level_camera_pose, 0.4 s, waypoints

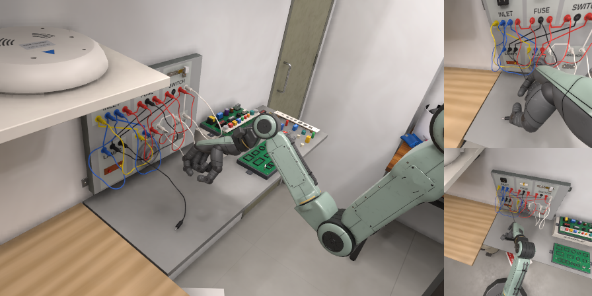R 3 638 773, -36 78 -51, -74 10 67, 9, tips 22 37 129, 23 77 130, 8 52 90, -14 48 79. Base. Camera 790, 7 55 83, 99 -13 0
R501659443464578449426510567009t500500500i500500500m500500500r500500500 B500500500

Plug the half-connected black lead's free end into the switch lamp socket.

R502685443480587455408500540009
